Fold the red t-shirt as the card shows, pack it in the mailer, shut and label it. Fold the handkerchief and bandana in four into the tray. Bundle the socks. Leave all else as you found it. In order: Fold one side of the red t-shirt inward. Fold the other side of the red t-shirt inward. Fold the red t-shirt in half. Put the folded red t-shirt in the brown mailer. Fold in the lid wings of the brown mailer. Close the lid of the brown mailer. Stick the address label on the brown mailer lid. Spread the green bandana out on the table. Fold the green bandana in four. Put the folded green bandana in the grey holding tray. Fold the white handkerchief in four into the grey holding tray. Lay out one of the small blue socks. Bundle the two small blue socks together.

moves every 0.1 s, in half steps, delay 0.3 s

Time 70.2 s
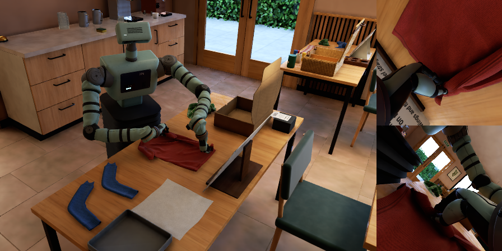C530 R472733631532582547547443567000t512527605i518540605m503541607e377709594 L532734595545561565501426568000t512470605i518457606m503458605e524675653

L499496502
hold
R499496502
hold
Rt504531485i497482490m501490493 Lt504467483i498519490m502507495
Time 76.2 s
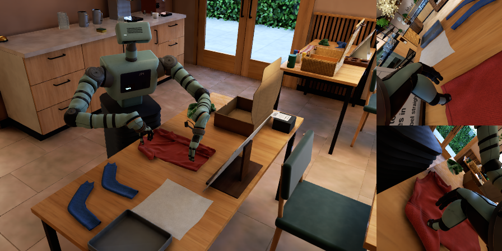C530 R448723595500600500557500582036t513515604i518564605m503564605e365677575 L511725563500600501525499597036t513485604i518436605m503436606e525683658

R497526492499500502500 L495520482t500499500i500502500m500502500
R496530494 L494524484t500495500i500503500
R495532496 L493528491498498499500t501486497i500509498m500505499
R498532499 L497530497t500497500i500502500m500501500
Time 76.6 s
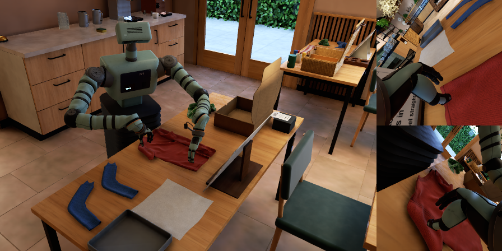C530 R448727593500600500557500582036t513515604i518564605m503564605e365680576 L510728560500600500525500597030t513481604i518440605m503439605e522684655

R499530502 L499528502t500504501i500497501
R499524502 L499520502m500498501
R499514502 L498514504
hold
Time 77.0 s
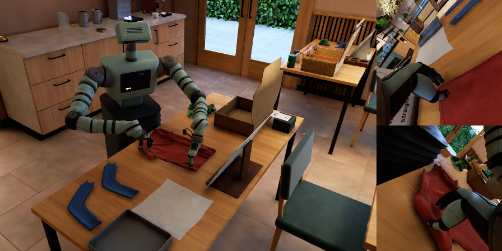C530 R447735592500600500557500582036t513515604i518564605m503564605e365684577 L510735558500600500525500597019t513475603i518444604m503442604e518686653

R499502502
L501502503t500502500
Rm500501501
Lt500503500
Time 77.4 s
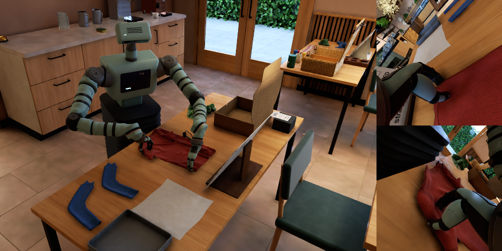C530 R447737592500600500557500582036t513515604i518564605m503563605e365685578 L510737558500600500525500597028t513480604i518440606m503440605e517687653

hold
Rm500502501
Lt500503501
R499502502t500503500i500497500m500498501 Lt500500501i500504500m500503500
R500502504t500505500i500495500m500496500 L501502503t500497501i500506500m500505500
R502502505i500495500m500496500 L501504503t500496500i500506500m500505500
R502502505t500504500i500495500m500495500 L499504502t500495500i500506500m500505500
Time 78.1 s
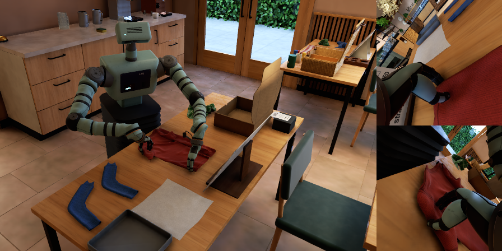C530 R447737592500600500557500582035t513515604i518563605m503563605e365685578 L510738558500600500525500597027t513481604i518440606m503441605e517687653

R502502505t500504500i500495500 Lt500495500i500506500m500505500
Rt500504500i500495500m500496501 L500502500t500495500i500506500m500505500
R501504503t500504500i500495500m500496501 Lt500499500i500506500m500505500
R502504505t500504500i500494500m500496501 Li500506500m500505500
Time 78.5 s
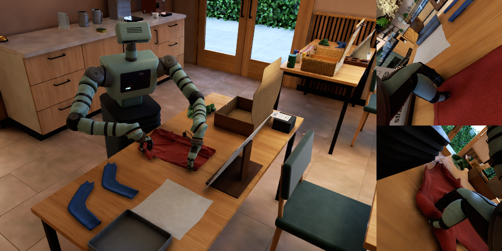C530 R448737594500600500557500582026t513520604i518558605m503558605e365685578 L510737558500600500525500597020t513479605i518447606m503446605e517687652

Rt500504500i500494500m500496500 Li500507500m500506500
R501502503t500504500i500494500m500496500 L500504500i500507499m500506500
R501502503t500504500i500494500m500496501 Li500507498m500506500
R501502503t500505500i500494500m500496501 Lm500506500
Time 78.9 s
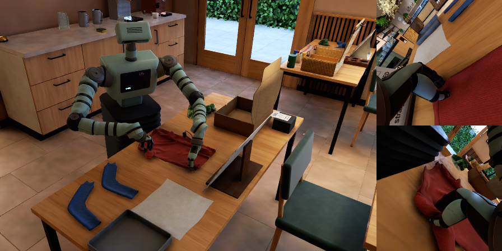C530 R449737595500600500557500582016t513524604i517552606m503553605e366686578 L510737557500600500525500597012t513478605i518454606m503452606e517687652

R500504504t500505500i500493499m500496500 Lt500496499i500502499m500501499
R501502503t500506500i500493499m500495500 L500502500t501482495i498509496m501505497
Rt500507499i500493498m500495500 Lt503469489i497516491m501508495
Rt500505499i500493498m500495500 L497502501t505463482i497520487m501511493
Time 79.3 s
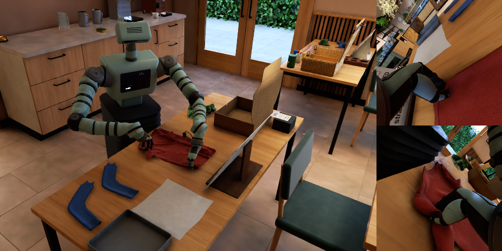C530 R449737595500600500557500582007t513527605i518547606m503548605e366686578 L510737557500600500525500597006t513479605i518461604m503459606e516686652

Rt500506499i500497499m500499500
Rt502519494i498489496m501496498 Li497522486
Rt504533485i497480490m501491495 Lt504464482m501510494
Rt506540477i497475485m501488493 Lm501511494
